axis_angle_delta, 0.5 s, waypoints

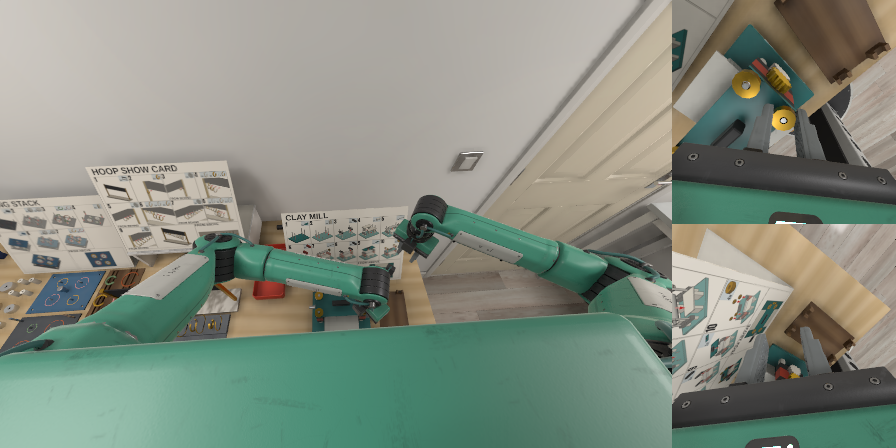R 447 -251 200, 0 1 -100, -72 -70 0, 37. L 305 -106 124, 0 -1 -100, -82 -58 0, 24. Base. Camera 128 -6 839, 58 -4 -82, -6 -100 0

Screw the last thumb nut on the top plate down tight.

right position: 0.0 0.0 0.0
left position: 0.0 0.0 0.0; rotation: 0.00 -0.01 -1.00 67.2; gripper: 0.0
base: 0.0 0.0 0.0
